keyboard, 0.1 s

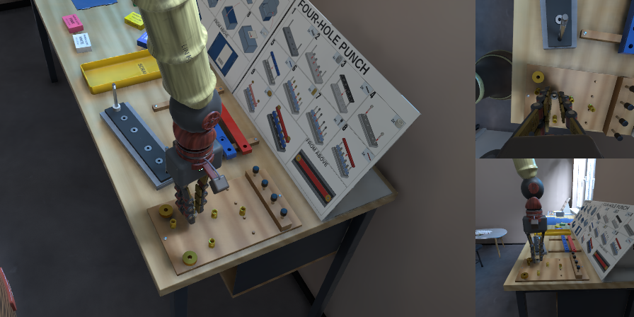R -16 826 577, 1 100 1, 80 -1 60, 15. Camera 869, 7 76 65, 100 -9 0

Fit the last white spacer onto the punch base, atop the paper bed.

> a2 r21 w2 x7
